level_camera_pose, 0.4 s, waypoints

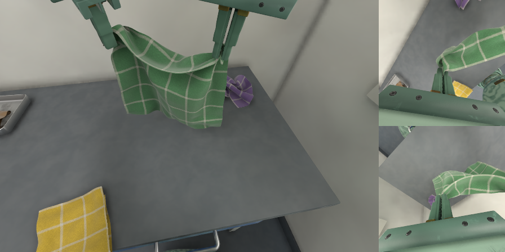R 50 132 250, -5 97 26, -96 -11 24, 3. L -140 138 299, -5 97 25, 58 23 -78, 2. Base. Head 0 52. Camera 1323, 0 79 62, 100 0 0
R512533313495597526404489524003 L465535325495597525558523422002 B500500500 E500500

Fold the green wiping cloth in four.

R512533313495596526404489524006 L465535325494597525558524422000
